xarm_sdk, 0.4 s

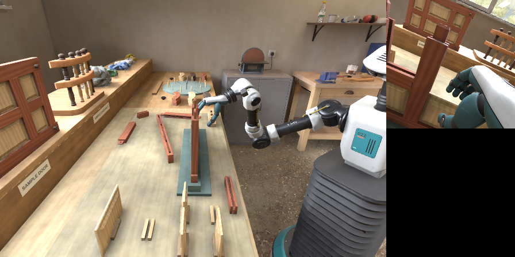R 593 -428 215, 49 4 -87, 76 -52 40, 40, tips 15 19 125, 21 75 125, 4 74 126, -13 74 122, -28 77 109. Base. Camera 1083 265 598, -48 -76 -44, -85 53 1
arm.set_servo_cartesian([593.2, -427.8, 215.4, 155.1, -16.8, 63.2])
arm.set_gripper_position(353)
arm.move_thumb(15.2, 19.4, 124.6)
arm.move_index(21.2, 74.5, 125.4)
arm.move_middle(3.7, 74.1, 125.5)
arm.move_ring(-12.8, 74.4, 121.8)
arm.move_little(-27.5, 77.0, 108.7)
base.move(0.0, 0.0, 0.0)

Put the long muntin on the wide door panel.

arm.set_servo_cartesian([594.1, -338.4, 174.0, 153.3, -27.1, 66.5])
arm.set_gripper_position(356)
arm.move_thumb(15.5, 19.3, 124.5)
arm.move_index(21.2, 74.6, 125.4)
arm.move_middle(3.7, 74.8, 125.5)
arm.move_ring(-12.8, 74.3, 121.8)
arm.move_little(-27.5, 77.2, 108.7)
base.move(0.3, 0.1, 0.0)
